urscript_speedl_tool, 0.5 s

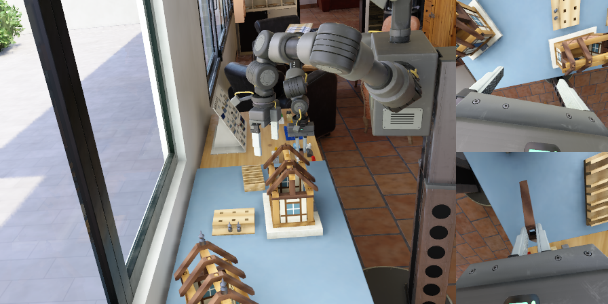R 239 842 1759, 0 100 0, -100 0 9, 17. L 63 545 1204, 0 100 0, 49 0 87, 110. Base. Camera 978, -4 42 91, 100 10 0

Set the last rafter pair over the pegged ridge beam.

speedl(in_tool([0.100, 0.063, -0.205, 0.00, 0.00, 0.60]), a=5) # right
rq_move(255) # right
speedl(in_tool([0.000, 0.000, 0.000, 0.00, 0.00, 0.00]), a=5) # left
rq_move(0) # left
set_base([0.000, 0.000, 0.000])
